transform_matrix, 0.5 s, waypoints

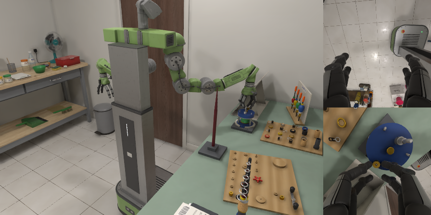R 456 -545 128, 0 1 -100, -78 63 0, 20, tips 18 -18 147, 18 18 147, -18 18 147, -18 -18 147. L 36 472 124, 0 0 -100, 0 -100 0, 126, tips 18 74 147, 18 -74 147, -18 -74 147, -18 74 147. Base. Camera -1079 -1060 820, 70 59 -41, 63 -77 -3
right matrix: -0.625 -0.780 0.002 0.456 -0.780 0.625 0.005 -0.545 -0.005 0.002 -1.000 0.128; gripper: 0.020; thumb: 0.018 -0.018 0.147; index: 0.018 0.018 0.147; middle: -0.018 0.018 0.147; ring: -0.018 -0.018 0.147
left matrix: 1.000 0.000 -0.002 0.036 0.000 -1.000 0.000 0.472 -0.002 0.000 -1.000 0.124; gripper: 0.126; thumb: 0.018 0.074 0.147; index: 0.018 -0.074 0.147; middle: -0.018 -0.074 0.147; ring: -0.018 0.074 0.147
base: 0.000 0.000 0.000

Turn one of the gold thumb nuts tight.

right matrix: -0.135 -0.991 0.000 0.448 -0.991 0.135 0.005 -0.542 -0.005 0.001 -1.000 0.128; thumb: 0.019 -0.018 0.147; index: 0.018 0.018 0.146; middle: -0.018 0.018 0.146; ring: -0.018 -0.018 0.146
left matrix: 1.000 0.000 -0.002 0.037 0.000 -1.000 0.001 0.471 -0.002 -0.001 -1.000 0.124
